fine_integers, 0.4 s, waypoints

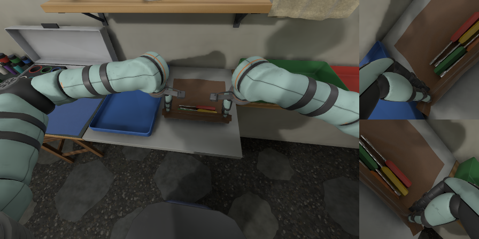R 505 -93 73, -24 0 -97, 97 -1 -24, 0, tips 12 33 105, 18 41 105, 5 42 106. L 507 114 73, -24 1 -97, -97 1 24, 0, tips 13 -33 106, 18 -43 106, 2 -40 106. Base. Head 9 41. Camera 213 13 454, 54 11 -83, 14 -99 -4
50523,-9341,7293,-21013,-20891,2552,0,1169,3301,10511,1809,4082,10510,495,4184,10565,50661,11384,7278,20870,-21072,-2552,0,1301,-3318,10608,1820,-4332,10588,233,-3973,10630,0,0,0,1489,7194

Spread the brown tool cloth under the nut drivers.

50645,-9322,7310,-21015,-20883,2554,0,1631,6518,8846,1512,2067,9466,439,3158,10005,50799,11366,7244,20873,-21081,-2562,0,1682,-7034,8736,1515,-2023,9384,520,-2803,9845,36,1,1,1471,7196
